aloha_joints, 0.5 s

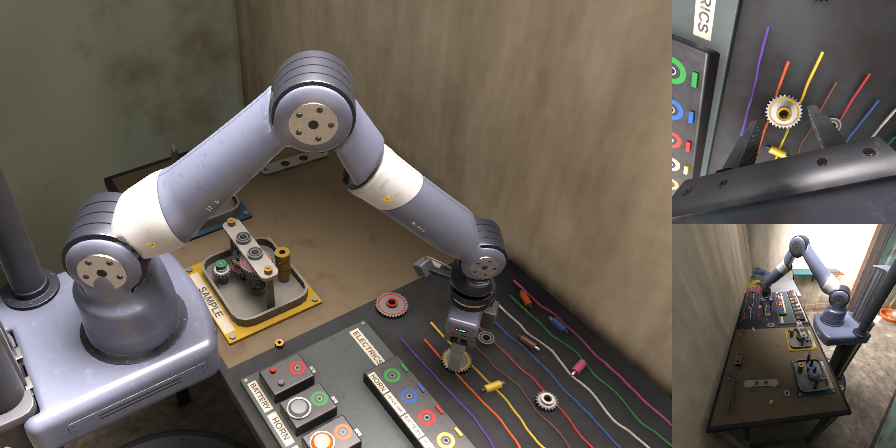R joints 31 56 75 0 49 20, 506 -269 44, 0 0 -100, 78 62 0, 61. Torso joints 585. Base. Camera -48 -752 939, 40 63 -67, 85 -53 1
[0.544, 0.976, 1.306, 0.003, 0.858, 0.355, 0.56, 0.585, 0.000, 0.000, 0.000]

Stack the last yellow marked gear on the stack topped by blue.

[0.544, 1.035, 1.301, 0.003, 0.803, 0.354, 0.56, 0.585, 0.000, 0.000, 0.000]
